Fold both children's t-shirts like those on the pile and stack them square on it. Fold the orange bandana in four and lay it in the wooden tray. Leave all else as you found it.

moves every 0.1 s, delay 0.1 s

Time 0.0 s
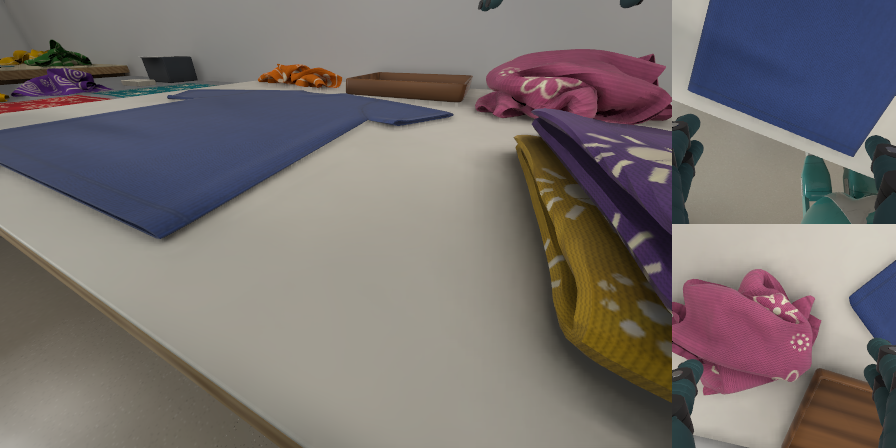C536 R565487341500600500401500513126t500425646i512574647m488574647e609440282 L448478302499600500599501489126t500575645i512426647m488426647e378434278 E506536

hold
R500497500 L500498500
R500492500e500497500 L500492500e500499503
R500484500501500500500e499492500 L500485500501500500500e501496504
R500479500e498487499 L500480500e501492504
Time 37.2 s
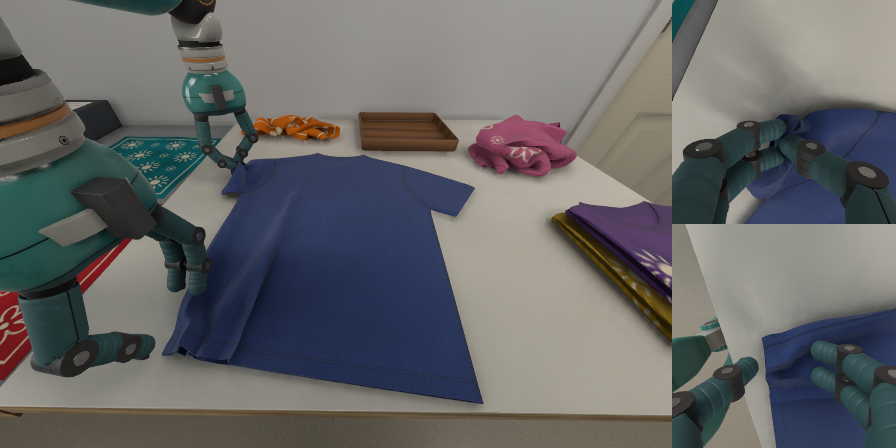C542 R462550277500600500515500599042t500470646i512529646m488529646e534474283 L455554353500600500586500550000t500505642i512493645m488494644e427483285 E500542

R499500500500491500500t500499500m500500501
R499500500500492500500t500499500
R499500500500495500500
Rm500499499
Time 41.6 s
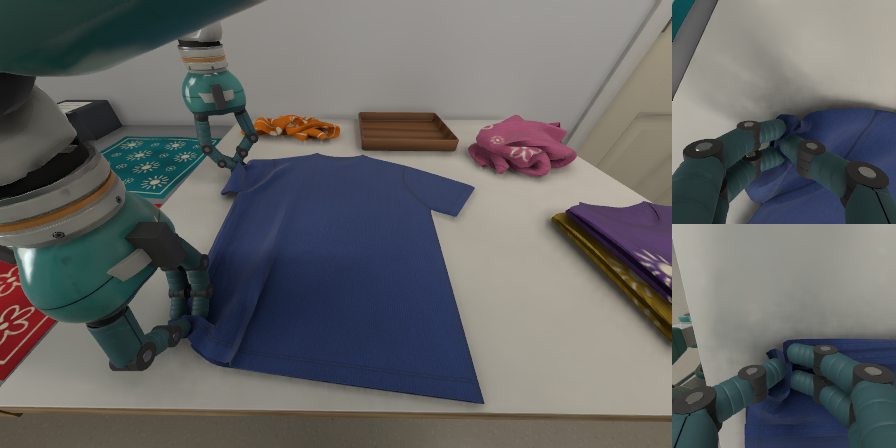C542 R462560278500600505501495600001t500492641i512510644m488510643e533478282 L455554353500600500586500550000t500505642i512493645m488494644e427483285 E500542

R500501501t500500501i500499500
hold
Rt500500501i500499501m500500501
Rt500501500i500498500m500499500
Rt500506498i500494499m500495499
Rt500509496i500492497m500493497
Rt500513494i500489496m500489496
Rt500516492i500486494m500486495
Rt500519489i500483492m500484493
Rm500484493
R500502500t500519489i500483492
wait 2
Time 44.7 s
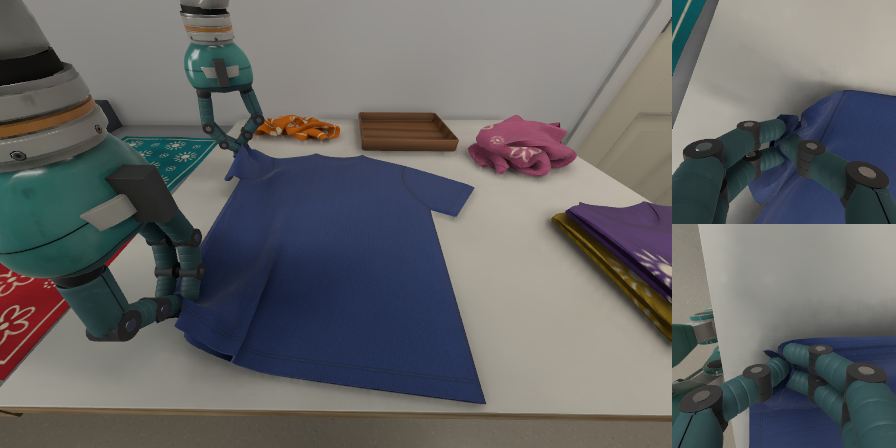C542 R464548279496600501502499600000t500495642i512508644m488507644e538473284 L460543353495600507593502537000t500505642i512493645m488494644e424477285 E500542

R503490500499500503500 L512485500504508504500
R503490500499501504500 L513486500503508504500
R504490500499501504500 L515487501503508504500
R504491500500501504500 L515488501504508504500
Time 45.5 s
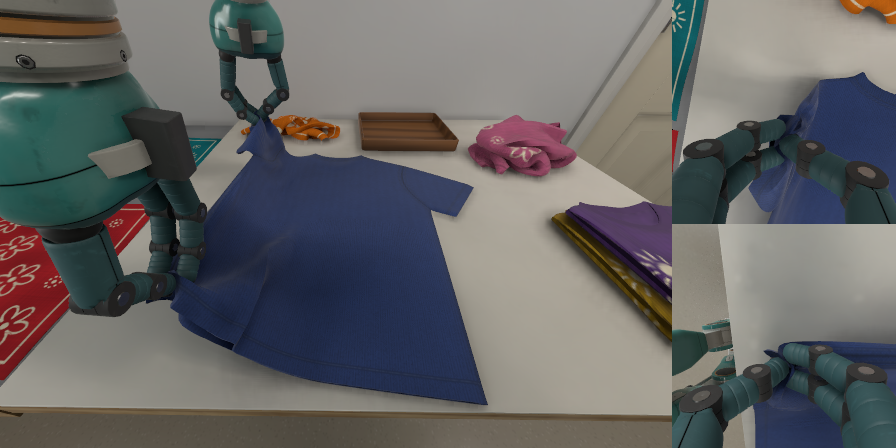C542 R466541279485599500504501600000t500495642i512508644m488507644e547470286 L471533353487597521598510516000t500505642i512493645m488494644e427471287 E500542

R503495499500500503500 L513494500502506503500
R503496499500501503500 L511496500502505503500
R503497500500501503500 L510497500502504503500
R502498500 L510497500502504502500
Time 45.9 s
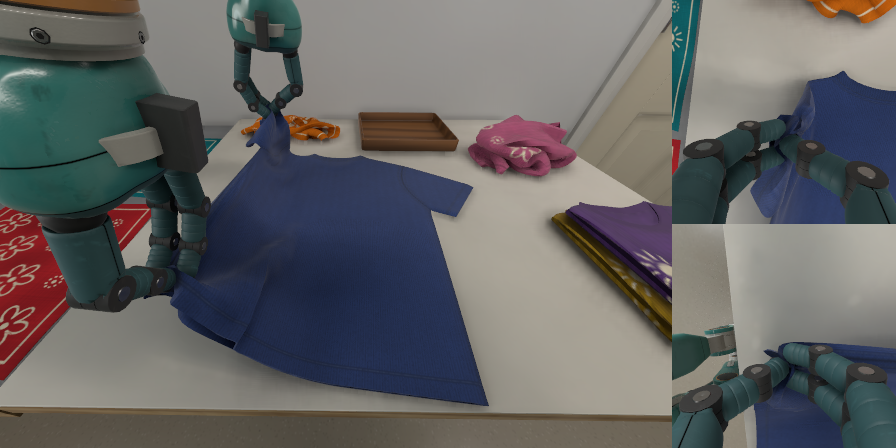C542 R468539278481598501505500600000t500495642i512508644m488507644e551470287 L477530353484595526599514509000t500505642i512493645m488494644e431469287 E500542

R501499500500500501500
R500499500 L501500500
hold
hold
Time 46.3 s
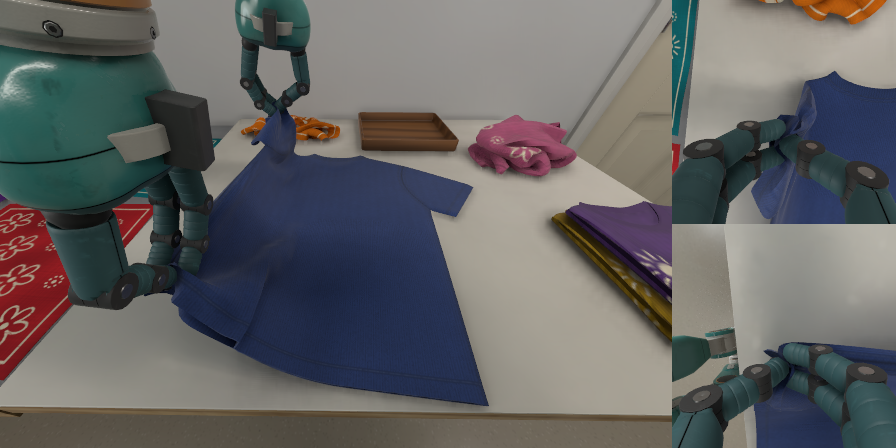C542 R468538278479598501505500600000t500495642i512508644m488507644e553470287 L479530353483595527599516506000t500505642i512493645m488494644e432469288 E500542

hold
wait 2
R502496500 L501498500500501500500
R503492500 L502495500
R504489501 L503492500
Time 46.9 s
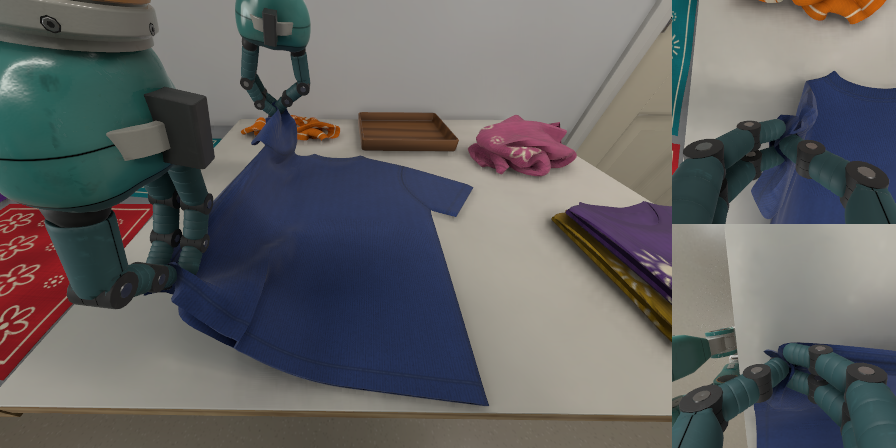C542 R468538278479598501505500600000t500495642i512508644m488507644e553469287 L479530353484595527599515506000t500505642i512493645m488494644e432468288 E500542

R505488501 L503492500500501501500
R506486501 L504491500
R506485501 L505490500500502500500
R506484502 L505490500500502500500
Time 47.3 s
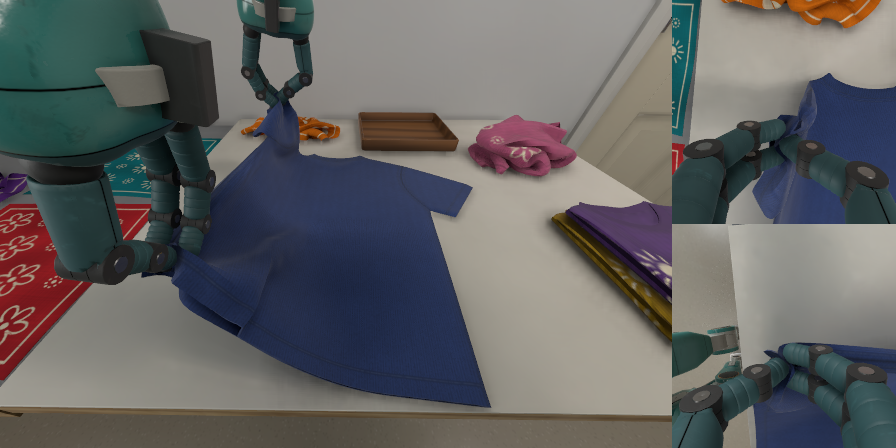C542 R470532279479598501505500600000t500495642i512508644m488507644e556466287 L480526353483595528599516505000t500505642i512493645m488494644e433466288 E500542

R506484501 L504490500
R505485501 L504490500499501501500
R505487501 L504491500
R505489501 L503493500500501500500
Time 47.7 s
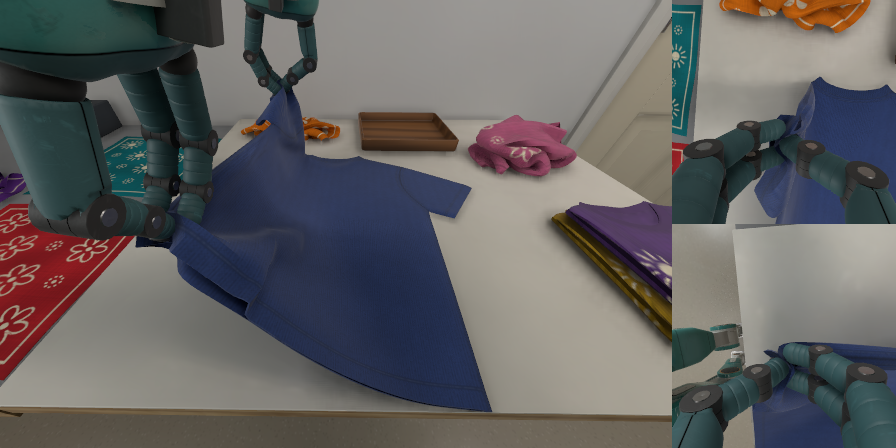C542 R473525279479598501505500600000t500495642i512508644m488507644e560461287 L482521353483595527598517502000t500505642i512493645m488494644e436464288 E500542

R503491501 L502495500
R501495501 L501497500
hold
hold
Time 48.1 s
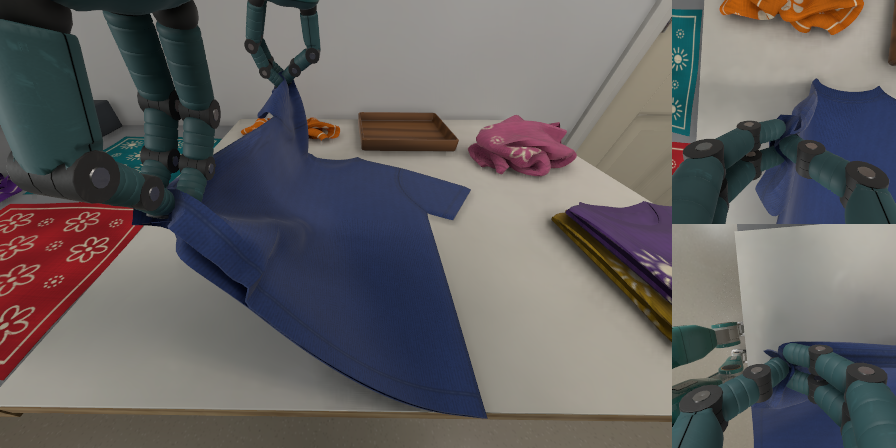C542 R474521280479598501505500600000t500495642i512508644m488507644e561460287 L483519353483595528599517501000t500505642i512493645m488494644e436463288 E500542

R500500500
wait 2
L499500501
R498503500500500499500 L495502501499499499500
R496505500500500498500 L491503501499498498500
R494506501500499498500 L488505501499497498500
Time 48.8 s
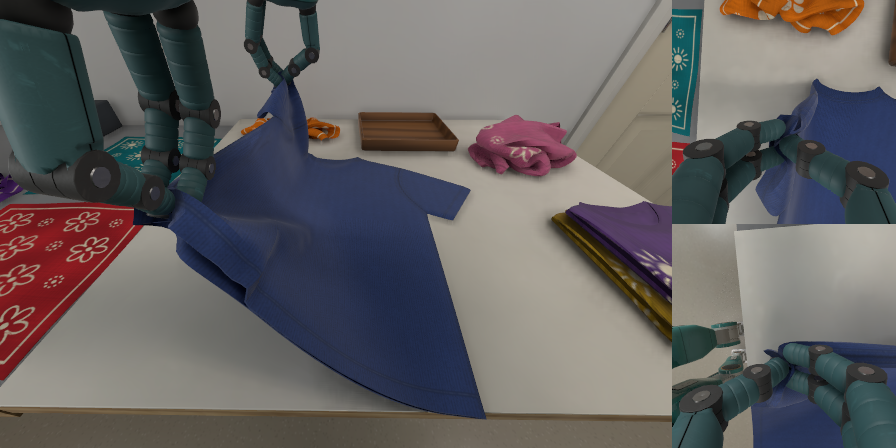C542 R474522280480598501505500600000t500495642i512508644m488507644e560460287 L482519353484595527599516502000t500505642i512493645m488494644e435463288 E500542

R494507501500499498500 L488505501498496498500
R495508501500500498500 L487506501498496498500
R494508501500500498500 L486506501498496498500
R493509501500499497500 L486507501498495497500
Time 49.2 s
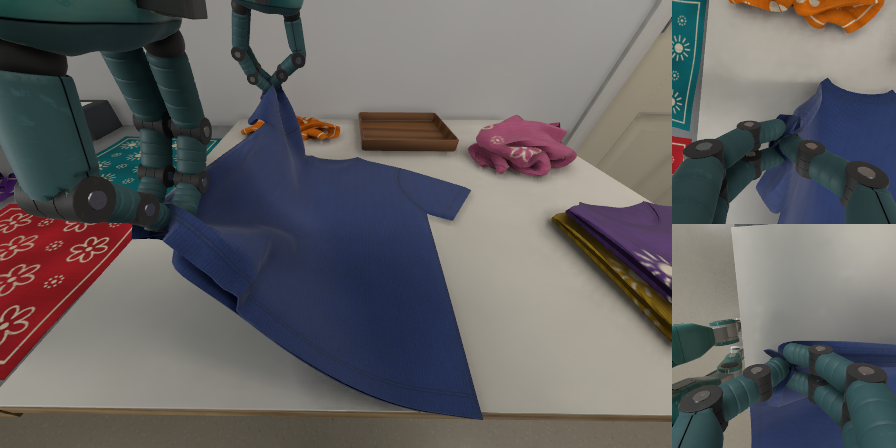C542 R472525280483599500504500600000t500495642i512508644m488507644e556461287 L477522354485596524599513507000t500505642i512493645m488494644e431464288 E500542

R493510501500499497500 L485508501498495497500
R492510501500499497500 L483510501498495497500
R492511501501499497500 L483510502498495496500
R492512501501500497500 L482511502498494496500
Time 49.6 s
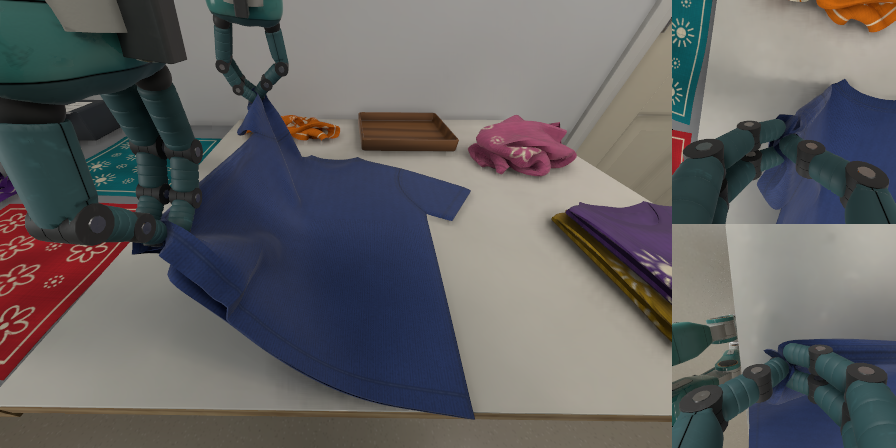C542 R469529281487599500503501600000t500495642i512508644m488507644e550463287 L471525354488597520599509514000t500505642i512493645m488494644e427467287 E500542

R491513501500500497500 L482512502497494496500
R491513500500499497500 L481513501497493496500
R492514500500499497500 L481514502498493497500
R492514500500500497500 L482514502498493497500
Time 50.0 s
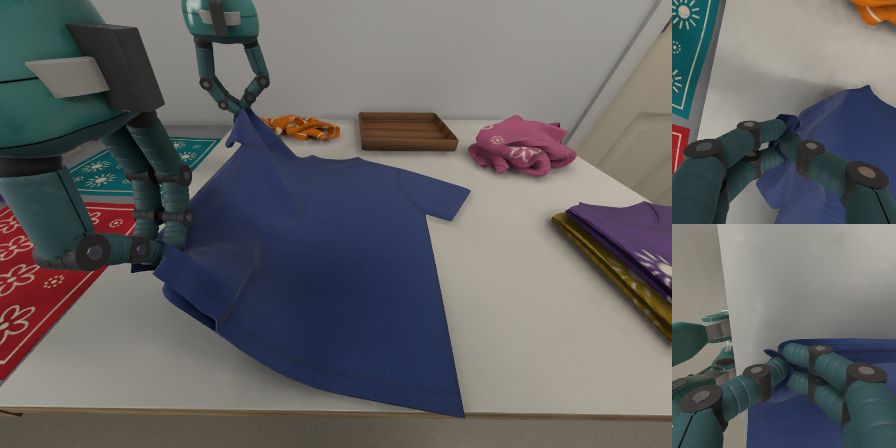C542 R465535281492600500502500600000t500495642i512508644m488507644e543465286 L463531355492599515597504523000t500505642i512493645m488494644e423470286 E500542

R492514500500500498500 L483516501498493497500
R492514501500500498500 L483516502498494497500
R493514501500500498500 L484517502498494497500
R493513500501500498500 L485517502499494497500
